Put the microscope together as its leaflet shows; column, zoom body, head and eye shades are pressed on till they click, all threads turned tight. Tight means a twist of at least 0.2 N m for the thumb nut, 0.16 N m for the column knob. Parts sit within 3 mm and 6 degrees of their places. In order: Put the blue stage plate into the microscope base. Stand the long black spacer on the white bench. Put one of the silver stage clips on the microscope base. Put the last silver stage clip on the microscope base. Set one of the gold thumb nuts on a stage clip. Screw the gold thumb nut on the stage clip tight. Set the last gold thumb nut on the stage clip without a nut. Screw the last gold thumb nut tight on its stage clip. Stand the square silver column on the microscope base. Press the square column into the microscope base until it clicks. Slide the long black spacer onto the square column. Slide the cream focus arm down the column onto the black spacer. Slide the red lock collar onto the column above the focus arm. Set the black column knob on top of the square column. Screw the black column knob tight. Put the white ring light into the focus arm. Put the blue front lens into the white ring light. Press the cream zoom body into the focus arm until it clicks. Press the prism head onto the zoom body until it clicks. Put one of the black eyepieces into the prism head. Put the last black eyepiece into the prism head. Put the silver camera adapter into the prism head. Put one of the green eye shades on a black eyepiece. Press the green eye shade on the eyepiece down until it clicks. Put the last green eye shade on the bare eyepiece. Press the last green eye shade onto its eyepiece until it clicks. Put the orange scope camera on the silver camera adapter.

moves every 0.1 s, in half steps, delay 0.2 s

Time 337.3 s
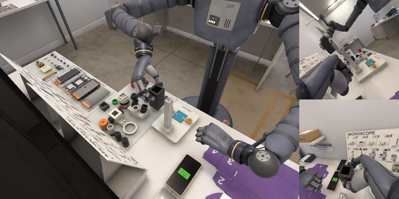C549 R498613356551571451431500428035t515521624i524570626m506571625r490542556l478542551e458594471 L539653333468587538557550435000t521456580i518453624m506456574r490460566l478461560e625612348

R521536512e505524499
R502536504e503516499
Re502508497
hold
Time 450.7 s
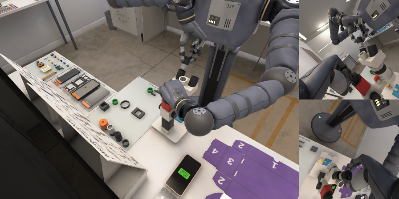C549 R529609394477578442581549533022t515524624i524562626m506562625r490542556l478542551e462570459 L509623360475582552521557421000t521456580i518452624m506456574r490460566l478461560e593602352

hold
R502506501504502500500
R503512499509504501500i498490497m500494498r500501500
R503510499
R501506498
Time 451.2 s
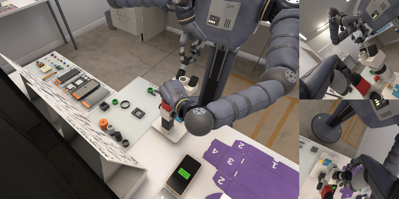C549 R528609393476579444581548534022t515524624i524562626m506562625r490542556l478542551e462570458 L509623360475582552521557421000t521456580i518452624m506456574r490460566l478461560e593602352

R498510499
R497516498
R497512498e500504500
R498506499
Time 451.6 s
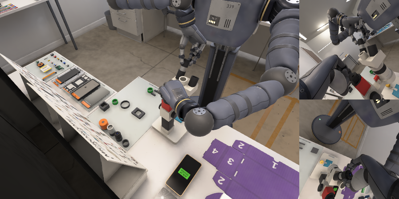C549 R528611393476580445581547534023t515524624i524562626m506562625r490543556l478542551e462571457 L509623360475582552521557421000t521456580i518452624m506456574r490460566l478461560e593602352

hold
hold
hold
R498510499
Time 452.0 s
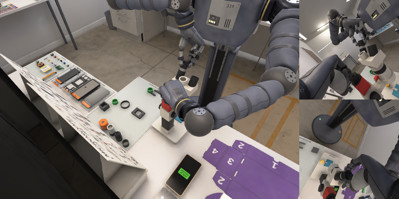C549 R527613392476580446581547534023t515524624i524562626m506562625r490543556l478542551e462571457 L509623360475582552521557421000t521456580i518452624m506456574r490460566l478461560e593602352

R496518495t501511498i499492498m500495499
R496516495t500504499i500497499m500498499
Rt500499500i500501500m500501500
Rt500498500i500502500m500502500
Rt500497500i499504500m500504500
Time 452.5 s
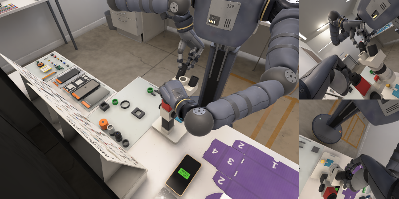C549 R527615391476580445581547534023t515524624i524562626m506562626r490543556l478542551e462572457 L509623360475582552521557421000t521456580i518452624m506456574r490460566l478461560e593602352

Rt500496500i499504500m500504500
Rt500496500i500509500m500508500r500498504l500498503
Rt501500500i500507500r500499504l500499503
Rr500498507l501498506
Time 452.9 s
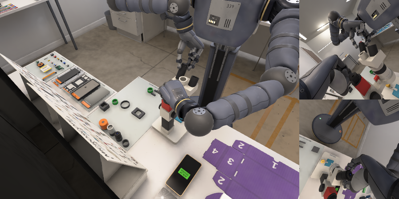C549 R526615391476580445581547534032t514520624i523567626m506567626r490543556l478542551e462572458 L509623360475582552521557421000t521456580i518452624m506456574r490460566l478461560e593602352

Rt500502500l501499503
Rr500500503l501498503
Rt500501500i500499500r500500502l501499503
Rr500500502
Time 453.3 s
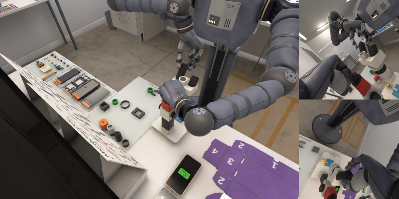C549 R526615391476580445581547534037t515520624i523573626m506572626r490540563l478539556e462572458 L509623360475582552521557421000t521456580i518452624m506456574r490460566l478461560e593602352

Rr500500502
hold
R504496505t500499500i500501500m500501500r500500501l500500501
R513476514501500498500
R520452521501502498500
R512432516501508498500
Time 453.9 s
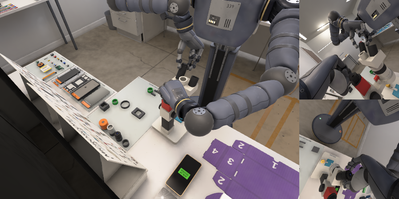C549 R527615391476580445581547534036t515521624i523572626m507572626r490541566l479539559e462572458 L509623360475582552521557421000t521456580i518452624m506456574r490460566l478461560e593602352

R493428505502514497500
R455456483503522495500
R420492463506528494500e490506522
R404520453505532491500
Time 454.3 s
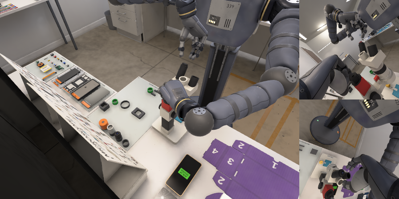C549 R528602394474581448584546530038t515520624i523573626m507573626r490541566l479539560e463566458 L509623360475582552521557421000t521456580i518452624m506456574r490460566l478461560e593602352

R404530451503536490500
R407538453504540489500
R410540452504542489500
R412540453503546488500e499522497
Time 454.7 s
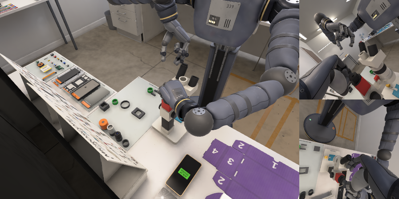C549 R509603384469585457591539511038t515520624i523573626m507573626r490541566l479539560e460569463 L509623360475582552521557421000t521456580i518452624m506456574r490460566l478461560e593602352

R410540452501550487500
R408538451499552486500
R408540451497552485500
R410542452497552485500
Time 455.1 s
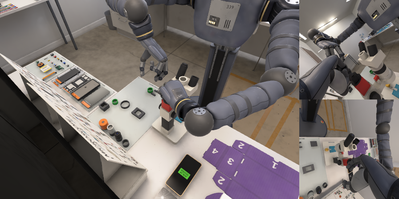C549 R489612374465589472593530481038t515520624i523573626m507573626r490541566l479539560e459574464 L509623360475582552521557421000t521456580i518452624m506456574r490460566l478461560e593602352

R412544453495554485500e509524473
R417552456494552487500e511522474
R422562459493550489500
R432578465493546489500
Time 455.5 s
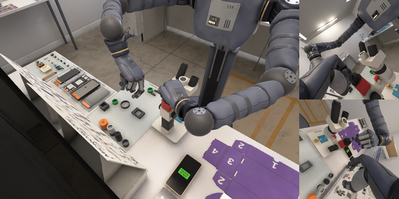C549 R470621363468593484582519446038t515520624i523573626m507573626r490541566l479539560e460579461 L509623360475582552521557421000t521456580i518452624m506456574r490460566l478461560e593602352

R445588470490542489500
R465600480491538492500
R481606489491536492500
R495610497491532495500e515554490
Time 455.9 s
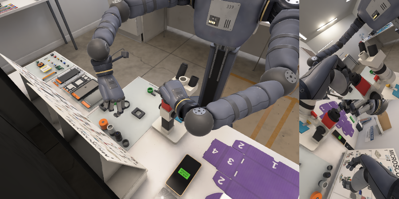C549 R455637355472596490560509420038t515520624i523573626m507573626r490541566l479539560e462587457 L509623360475582552521557421000t521456580i518452624m506456574r490460566l478461560e593602352

R503608499491528495500e517550487
R506596501493522496500
R506578501495516497500
R505542503
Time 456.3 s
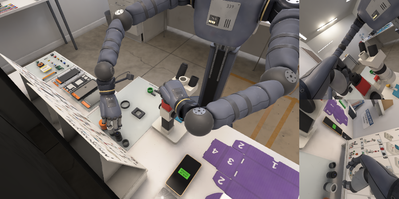C549 R451659353475597492539502408038t515520624i523573626m507573626r490541566l479539560e463597458 L509623360475582552521557421000t521456580i518452624m506456574r490460566l478461560e593602352

R505514503499502502500
hold
R505498503
hold
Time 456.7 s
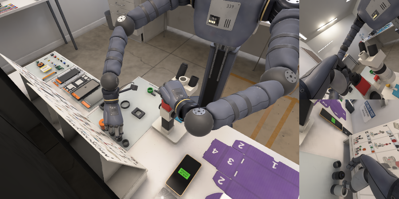C549 R452670353476597492532500405038t515520624i523573626m507573626r490541566l479539560e465602457 L509623360475582552521557421000t521456580i518452624m506456574r490460566l478461560e593602352

hold
R502518504
R502536504t500505500i500494499m500495499
R505546503i500493499m500494499
